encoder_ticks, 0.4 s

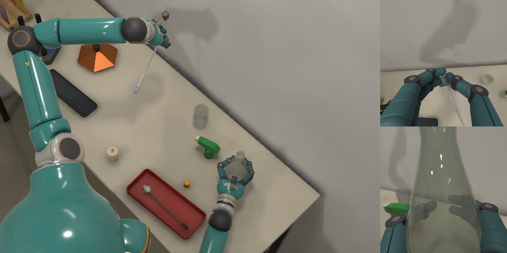R joints 52 3 -50 59 -140 -6 -94, 577 216 98, 60 80 0, 80 -60 -1, 20, tips 0 -21 139, 12 16 139, -12 17 139. L joints 64 119 -46 112 -103 72 -50, 422 585 374, 50 48 -72, 38 -87 -32, 1, tips 0 12 145, 12 -4 144, -12 -9 148. Torso joints 481. Base. Camera 63 -516 1607, 22 50 -84, 94 -33 5
2644,2084,1474,2719,459,1982,976,20,0,-21,139,12,16,139,-12,17,139,2775,3405,1522,3323,874,2865,1478,1,0,12,145,12,-4,144,-12,-9,148,481,0,0,2048

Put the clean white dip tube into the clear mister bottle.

2645,2084,1467,2712,460,1971,980,6,0,8,124,12,-2,130,-12,-1,130,2790,3336,1579,3391,767,2821,1475,0,0,6,143,12,-4,144,-12,2,143,481,0,0,2048
